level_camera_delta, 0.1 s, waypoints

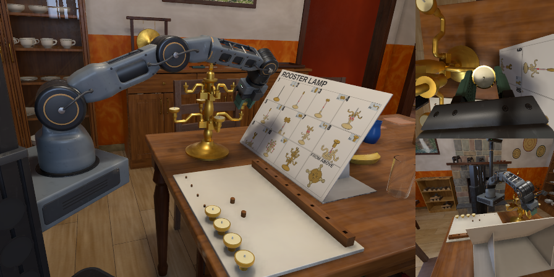R 145 256 1092, -27 86 44, 87 2 49, 38. Base. Camera 1211, 1 35 94, 100 -4 0

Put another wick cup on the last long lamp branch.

R500504500500500500462 B500500500
